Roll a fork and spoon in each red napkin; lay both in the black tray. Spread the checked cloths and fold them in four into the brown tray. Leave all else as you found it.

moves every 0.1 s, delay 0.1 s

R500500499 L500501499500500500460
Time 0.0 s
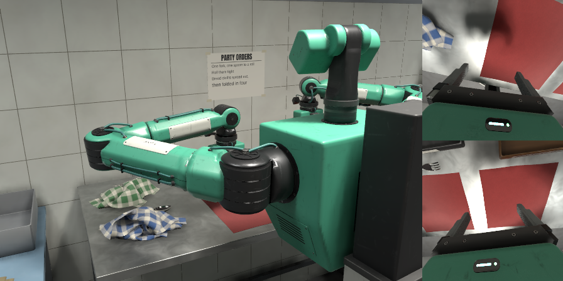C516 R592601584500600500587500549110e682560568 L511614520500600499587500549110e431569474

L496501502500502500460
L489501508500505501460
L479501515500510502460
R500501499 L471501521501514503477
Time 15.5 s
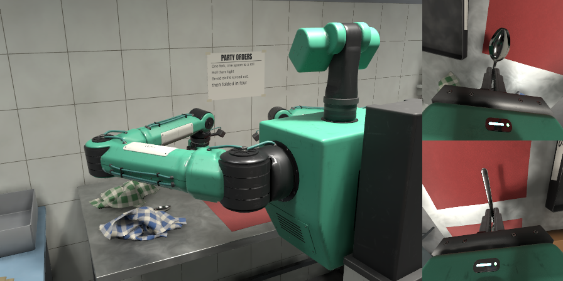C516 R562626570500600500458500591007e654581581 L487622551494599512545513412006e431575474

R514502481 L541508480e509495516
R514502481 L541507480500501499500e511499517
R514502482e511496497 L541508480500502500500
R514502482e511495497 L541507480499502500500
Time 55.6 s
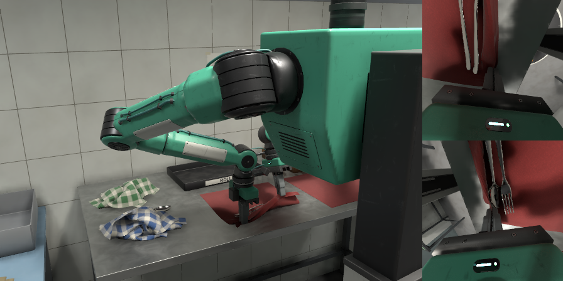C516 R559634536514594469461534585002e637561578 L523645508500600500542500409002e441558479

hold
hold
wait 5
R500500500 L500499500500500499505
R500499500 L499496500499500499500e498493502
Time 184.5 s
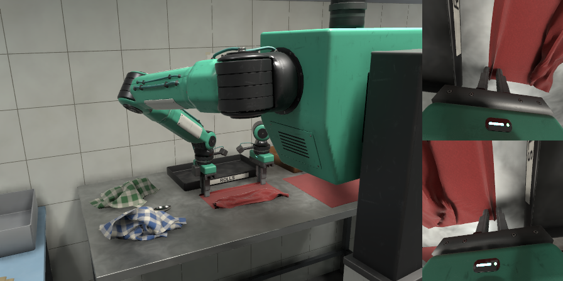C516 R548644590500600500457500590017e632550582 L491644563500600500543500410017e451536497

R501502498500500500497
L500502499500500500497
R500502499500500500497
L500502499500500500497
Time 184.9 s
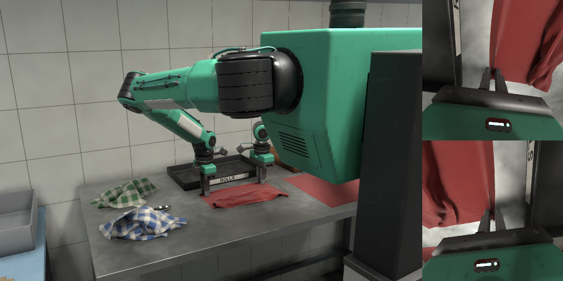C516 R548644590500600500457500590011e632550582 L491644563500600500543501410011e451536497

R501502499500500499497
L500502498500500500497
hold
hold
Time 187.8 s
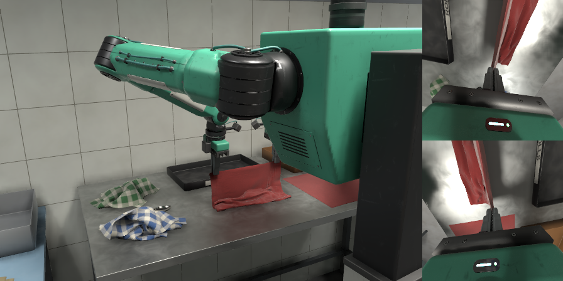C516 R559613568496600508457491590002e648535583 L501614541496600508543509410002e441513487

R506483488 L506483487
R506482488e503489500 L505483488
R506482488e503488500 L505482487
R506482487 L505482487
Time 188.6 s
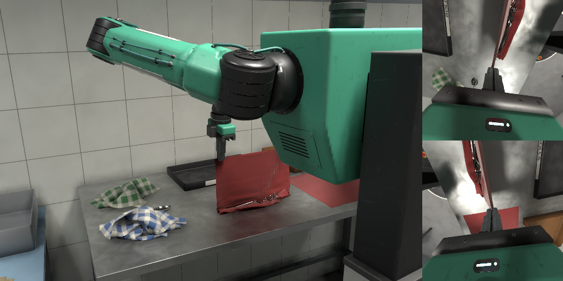C516 R564597558496600508457491590002e653528582 L506597531496600508543509410002e439502481

R503491492 L503490492
R502495496 L502496495
hold
L500501499
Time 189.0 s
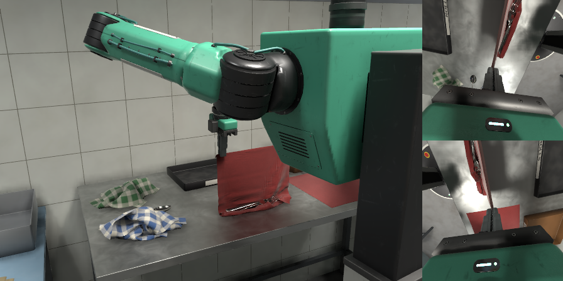C516 R565593556496600508457491590002e653526582 L507594528497600508543509410002e438499479

hold
hold
hold
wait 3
R498503504499500499500 L498502504498500500500
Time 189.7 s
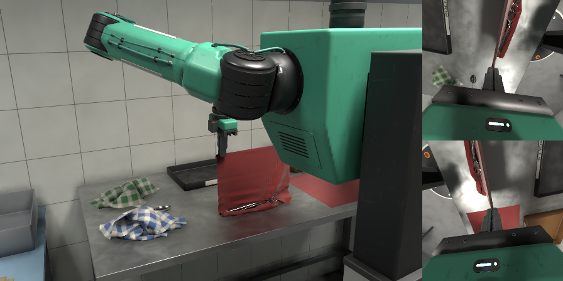C516 R565593556496600508457491590002e653526582 L507594529497600508543509410002e438499479

R495505509497500498500 L495505510497500499500
R492508516495500497500 L492508516495500498500e503505506
R490510521494500497500 L489510520494500497500
R489511522494500497500e488503502 L489511523494500497500
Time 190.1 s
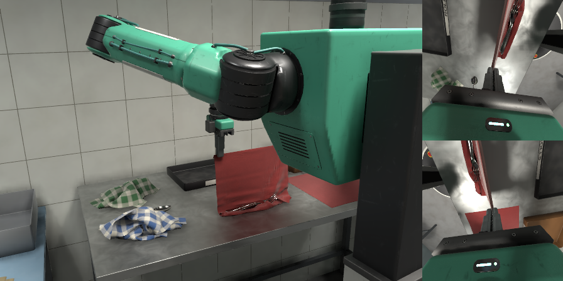C516 R562596561499600502457498590002e652526582 L505596534499600502543502410002e439500481

R489511522494500497500e487502503 L489511523494500497500
R489513521494500497500e487503503 L489513521494500497500
R489515520494500497500 L490516520494500497500
R490516518495500498500 L490516519496500498500
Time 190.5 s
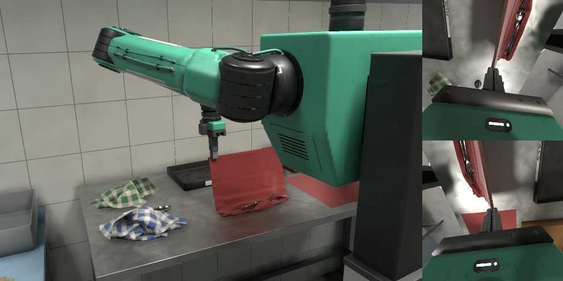C516 R557601571504600492457508590002e647528583 L500601544504600492543491410002e440507485

R491520517496500498500 L491520517497500498500
R492521517497500498500 L492521517497500499500
R491521516497500498500 L492522517496500499500
R492521516497500499500 L492522517496500498500e510517513
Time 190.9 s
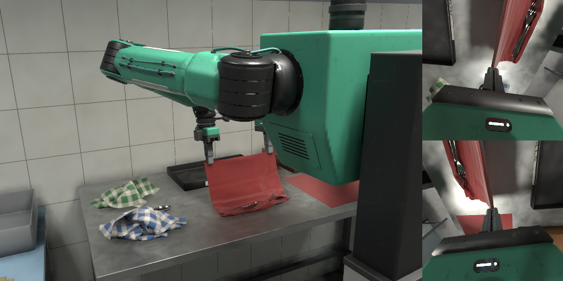C516 R554609579507599486457516589002e640533584 L496610552506599486543485411002e443515490

R492522515496500499500 L492522516497500498500
R492523514496500498500 L492523514497500498500
R493525512497500498500 L493525512496500498500
R493526511497500498500 L494526512496500498500
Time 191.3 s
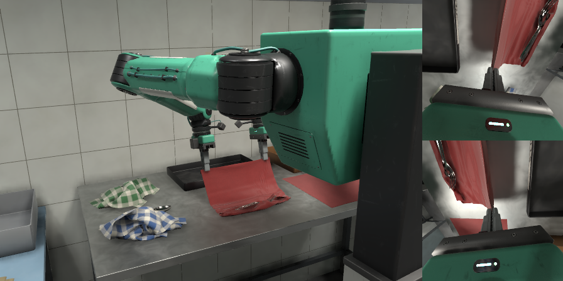C516 R550619586510597480458522588002e634538584 L493619559510597480542478412002e447523495

R494526511496500498500 L495526511497500499500
R495526510496500498500e481513497 L496526510497500499500e516521512
R495527509497500499500e481513497 L495527509496500498500e518522512
R496527508497500499500 L495528508496500498500
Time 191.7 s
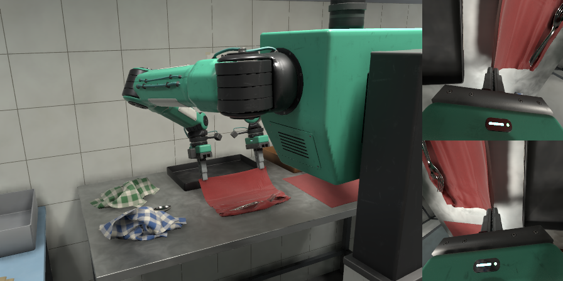C516 R548630591513596474458529586002e626545583 L490631564512596474542471414002e453534500

R497527507497500498500 L497528507497500499500
R497522505497500498500 L498522505498500499500
R498516502 L499516503
R499508500 L500509501499500500500
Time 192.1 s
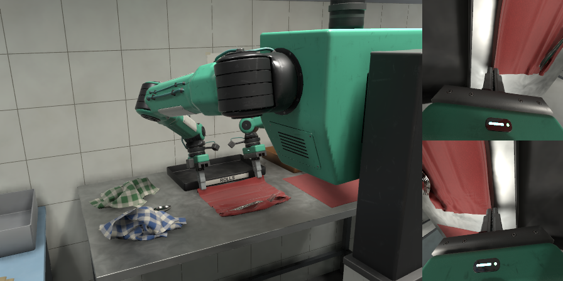C516 R546641594515594469459535585002e618551581 L489641567515594469541466415002e460544504

hold
R501501499 L500500499
hold
hold
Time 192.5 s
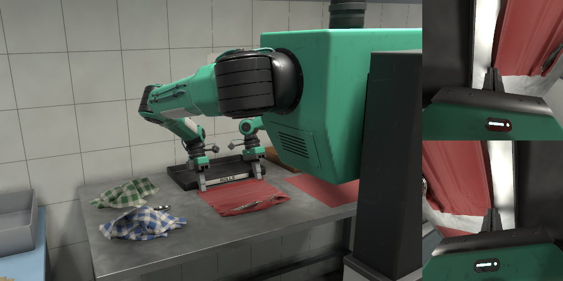C516 R546642595515594469459534585002e617553581 L489643567514594469541466415002e462546505

hold
R500500499500500500510 L501500499501500500510
hold
L500500499
hold
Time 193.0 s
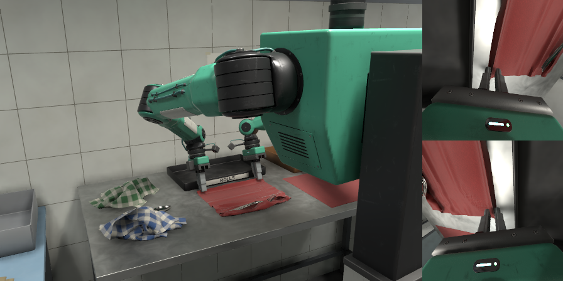C516 R546642595515594469459534585012e617553581 L489643567514594469541466415012e462546504

R501499499 L500499499
R501496499 L500496499
R500495499 L500495499
hold
hold
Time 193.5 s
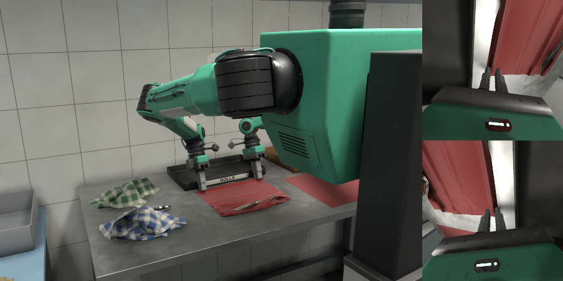C516 R546641595515594469459534585012e618552581 L489641567514594469541466415012e461545504

hold
R500495500500500500522 L500495500500500500522
R500490500 L500490499
R503487496501500501500 L502488495501500500500e493489498
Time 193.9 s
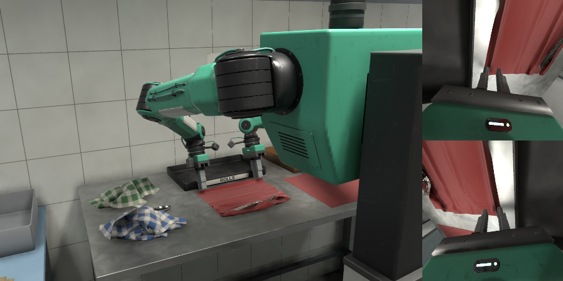C516 R546639595515594469459534585032e618552581 L489639568514594469541466415029e461545504

R506489489502500501500 L504490489502500501500e488486494
R509493483503500501500e517491503 L506492483503500502500e485485491
R511496479504500502500e519492503 L508496477504500502500e483486488
R512498477504500502500e521494502 L509498475504500502500e483487486
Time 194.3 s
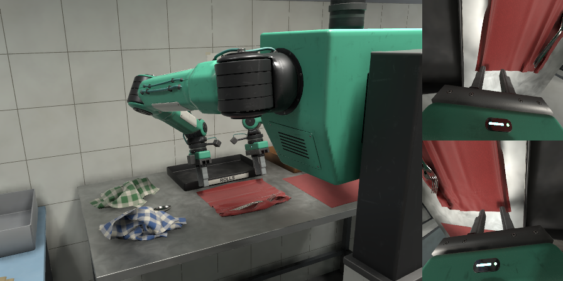C516 R549635590513595473459530586034e623548583 L491635562512595473541470414034e456539502

R512499476504500502500e520496501 L509498475504500501500e484489487
R512499477504500502500e518496500 L509498476504500501500e485489489
R512499477504500502500e518496500 L509498476504500502500
R512498476504500502500 L509498476504500502500
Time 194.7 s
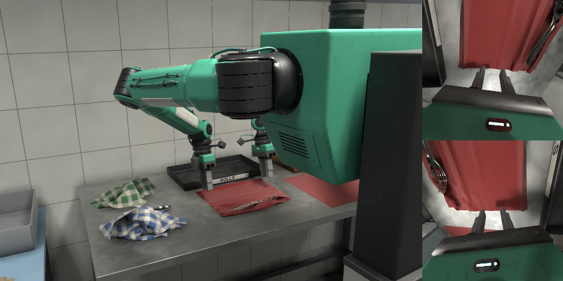C516 R554634580510597479458523588034e632546583 L494635552510597479542477412034e448533496

R513498477504500502500 L509499476504500502500
R513498477504500502500 L509498476504500502500
R512499477503500502500 L508498476504500502500
R512499477503500502500 L509499475504500501500e493489493
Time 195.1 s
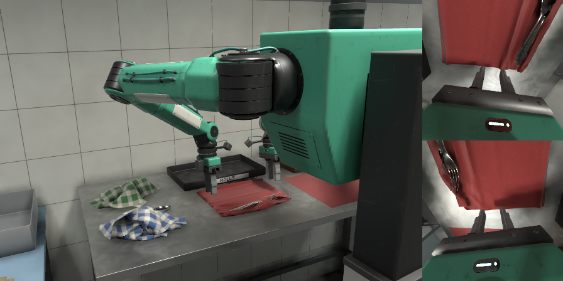C516 R559633570507599485457516589034e640545583 L498634542507599485543484411034e444529492

R512498477504500502500e510496499 L509498476503500501500e495489494
R512498477504500502500 L509498476503500502500
R511498477504500502500 L509498476504500502500
R512499477504501501500 L508499475504500502500e492501491
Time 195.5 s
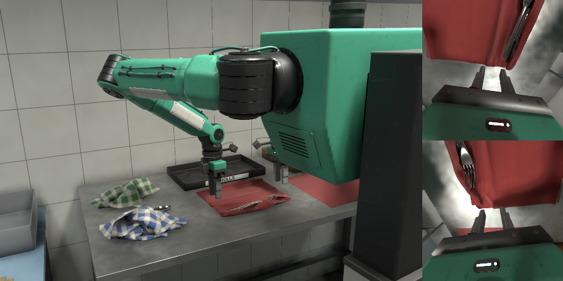C516 R564632560504600491457510590034e645544582 L502633532504600491543490410034e441524489

R512498478504500502500e504501498 L508498477504500502500e490508487
R512499477504500502500e508502498 L509498476504500502500e492508487
R512498478504500502500 L508498477504500502500e494502492
R510498481503500501500 L508498481503500501500
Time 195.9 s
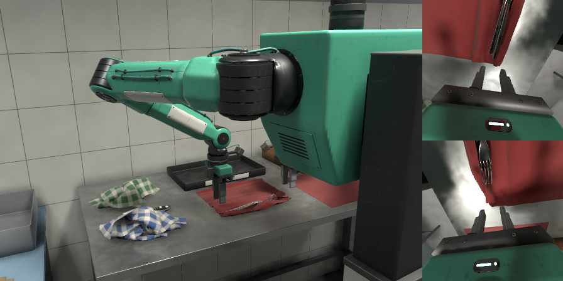C516 R568631551501600497457503590034e649544581 L505631522501600497543497410034e437526484

R507500486502500501500 L506500486502500501500
R503500493
L501501497
hold
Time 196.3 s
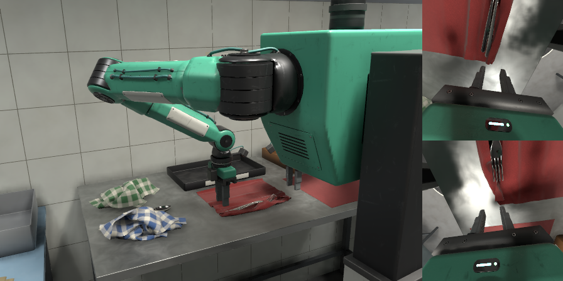C516 R571630546500600500457500590034e651546580 L507631517500600500543500410034e436526482

hold
R494502497500500500524 L504502502500500500524
R486503494 L508503505
R477505491 L513504509500501500500
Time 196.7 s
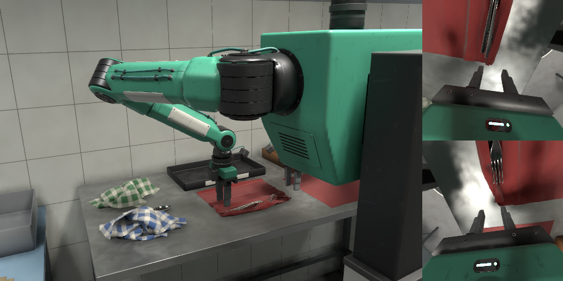C516 R569631545500600500457500590049e650546580 L508631518500600500543500410053e437527483

R471506490500501500500 L516505511
R468505489 L518506512
R469505489e463506501 L518505512
R475504490501501500500e470505500 L515504510500501500500
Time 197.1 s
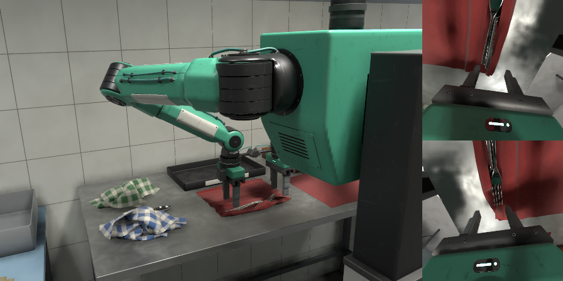C516 R558633542500600500458501591058e636550582 L514633522500600500542500409058e442529489

R482503493e479505499 L511504507
R491502496 L506502503
hold
hold
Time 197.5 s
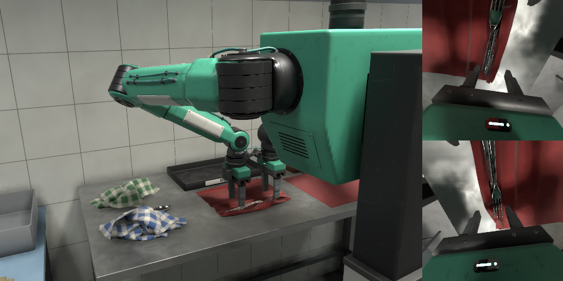C516 R550634539500600500459500591058e627552582 L519634525500600499542499409058e446531494

hold
R500503500 L502503500501500500500
R499506500501500501500 L503506501
R498509499 L505509501502500501500
R498511499502500501500 L506510502
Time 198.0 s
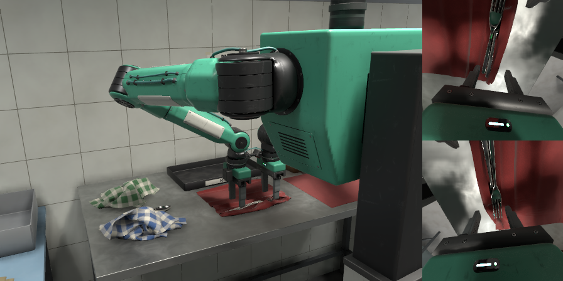C516 R549635540500600501459499591058e627553581 L519635526500600500542500409058e446532494

R499512500 L506511502502500501500
R499512500 L504512501e507505506
R499512499501500501500 L502513500
R500512499 L501512500
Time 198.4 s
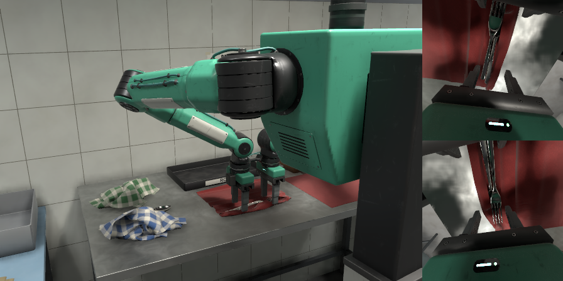C516 R548640540499600502459497591058e626555581 L521640527499600503542503409058e449535496

R501510499 L500510499
R500507500 L500507499
R500504499 L500504499
L501502499
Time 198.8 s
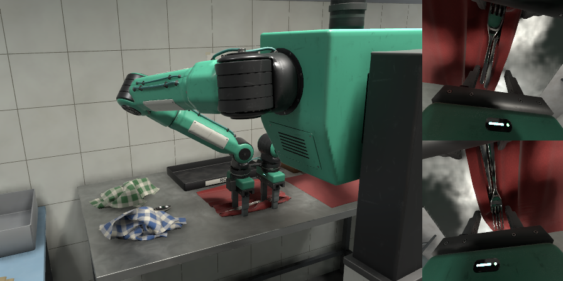C516 R548643540498600503458496591058e625558580 L522644527499600503542503409058e450538497

hold
hold
R500501500500500500497 L500501500500500500497
hold
R500500500500500500497 L500500500500500500497
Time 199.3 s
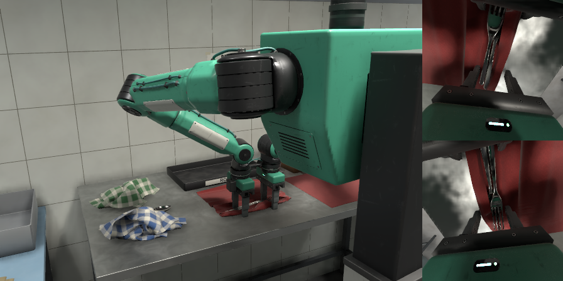C516 R548644540498600503458496591058e625558580 L522644527499600503542503409058e450538497

hold
R501500499500500500497 L500500499500500500497
L500501499
R500501499500500500497 L500501499500500500497
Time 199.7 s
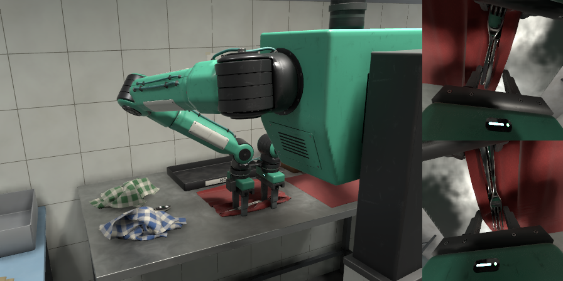C516 R548644540498600503458497591049e626558580 L522644527499600503542503409049e450538497

hold
R500501499500500500497 L500501499501500500497
hold
R500500499500500500497 L501500499500500500497
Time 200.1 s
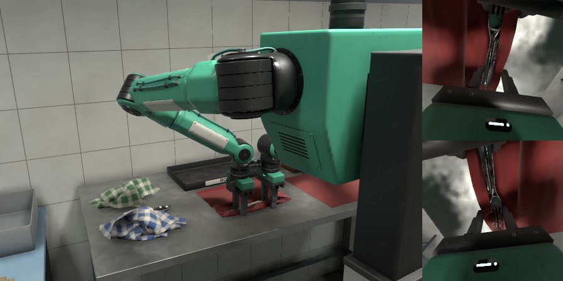C516 R548644540498600503459497591043e625558580 L521644527499600503542503409043e450538497

hold
R501501499500500500497 L500501500500500500497
R501501499 L500501499
R500501499500500500497 L500501499500500500497
